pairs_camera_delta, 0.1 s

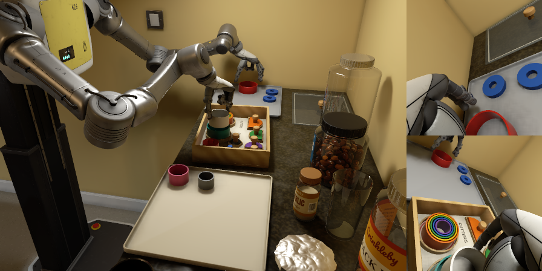R 53 -81 1128, 1 88 48, 80 -29 52, 44, tips 12 9 134, 16 90 135, 7 48 70, -11 45 62. L 210 -263 1537, 0 85 53, -98 11 -18, 99, tips 9 7 134, 26 -109 136, 7 -109 136, -11 -43 72. Base. Camera 573, -1 -88 -48

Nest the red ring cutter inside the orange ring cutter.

R: position x=-1 y=+2 z=+2 rotation rx=-0.2 ry=+0.0 rz=+0.0 grip=-15 thumb thumb_x=+0 thumb_y=+7 thumb_z=+0 index index_x=+0 index_y=-7 index_z=+0 middle middle_x=+0 middle_y=+0 middle_z=+0 ring ring_x=+0 ring_y=+0 ring_z=+0 | L: position x=+1 y=+5 z=+3 rotation rx=-3.6 ry=+0.5 rz=-0.8 grip=+1 thumb thumb_x=+0 thumb_y=+0 thumb_z=+0 index index_x=+0 index_y=+0 index_z=+0 middle middle_x=+0 middle_y=+0 middle_z=+0 ring ring_x=+0 ring_y=+0 ring_z=+0 | base forward=+0 left=+0 turn_left=+0.0
